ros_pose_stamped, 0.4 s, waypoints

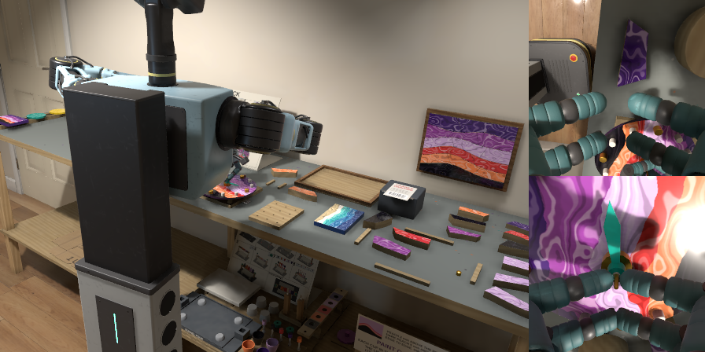R 455 75 51, 4 16 -99, -97 24 -1, 4, tips 19 -10 108, 19 10 107, -19 5 108, -19 -6 108. L 394 233 128, 0 0 -100, 100 0 0, 14, tips 19 15 109, 19 -15 109, -19 -15 109, -19 15 109. Base. Camera -782 -626 649, 85 38 -38, 42 -91 4
right_pose: {position: {x: 0.4552, y: 0.0749, z: 0.0506}, orientation: {x: -0.616, y: 0.783, z: 0.050, w: 0.068}}
right_gripper: {position: 0.0041}
right_thumb: {thumb_x: 0.0186, thumb_y: -0.0102, thumb_z: 0.1075}
right_index: {index_x: 0.0186, index_y: 0.0101, index_z: 0.1072}
right_middle: {middle_x: -0.0186, middle_y: 0.0047, middle_z: 0.1080}
right_ring: {ring_x: -0.0186, ring_y: -0.0057, ring_z: 0.1077}
left_pose: {position: {x: 0.3937, y: 0.2332, z: 0.1282}, orientation: {x: 0.708, y: 0.706, z: 0.001, w: 0.000}}
left_gripper: {position: 0.0143}
left_thumb: {thumb_x: 0.0185, thumb_y: 0.0154, thumb_z: 0.1087}
left_index: {index_x: 0.0186, index_y: -0.0151, index_z: 0.1094}
left_middle: {middle_x: -0.0186, middle_y: -0.0154, middle_z: 0.1088}
left_ring: {ring_x: -0.0186, ring_y: 0.0154, ring_z: 0.1089}
base: {forward: 0.0000, left: 0.0000, turn_left: 0.000}

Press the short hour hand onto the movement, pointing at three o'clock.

right_pose: {position: {x: 0.4554, y: 0.0748, z: 0.0411}, orientation: {x: -0.619, y: 0.780, z: 0.053, w: 0.067}}
right_gripper: {position: 0.0000}
right_thumb: {thumb_x: 0.0186, thumb_y: -0.0029, thumb_z: 0.1036}
right_index: {index_x: 0.0186, index_y: -0.0008, index_z: 0.0998}
right_middle: {middle_x: -0.0186, middle_y: -0.0052, middle_z: 0.0990}
right_ring: {ring_x: -0.0186, ring_y: 0.0051, ring_z: 0.0998}
left_pose: {position: {x: 0.3950, y: 0.2328, z: 0.1271}, orientation: {x: 0.708, y: 0.706, z: 0.001, w: 0.000}}
left_gripper: {position: 0.0142}
left_index: {index_x: 0.0186, index_y: -0.0153, index_z: 0.1095}
left_middle: {middle_x: -0.0186, middle_y: -0.0161, middle_z: 0.1087}
left_ring: {ring_x: -0.0186, ring_y: 0.0162, ring_z: 0.1088}
base: {forward: 0.0000, left: -0.0001, turn_left: -0.001}
